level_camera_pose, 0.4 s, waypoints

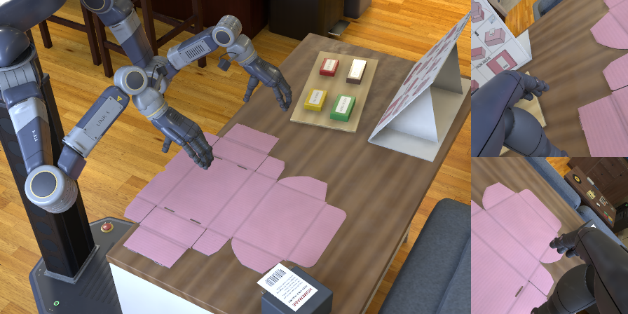R -164 1115 1229, 0 100 0, 94 0 -35, 96, tips 15 -12 123, 21 106 124, 4 106 125, -13 107 122, -28 104 102. L 37 1203 1531, 0 100 0, -94 0 35, 96, tips 15 12 123, 21 -106 124, 4 -106 125, -13 -107 122, -28 -104 102. Base. Camera 1320, -3 68 74, 100 4 0
R459779557500600500594500465096t500500500i500500500m500500500r500500500l500500500 L509801633500600500406500535096t500500500i500500500m500500500r500500500l500500500 B500500500

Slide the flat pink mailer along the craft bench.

B535569443
